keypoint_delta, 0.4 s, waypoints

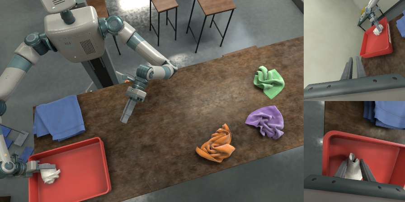R -654 1205 105, 36 93 10, 89 -38 25, 44. L -174 918 304, -42 33 -85, -51 69 52, 13. Base. Camera 1238, -4 91 40, 100 4 0

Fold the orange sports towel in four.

R494485514488503497498505499 L500500500500500500501500500 B500500500
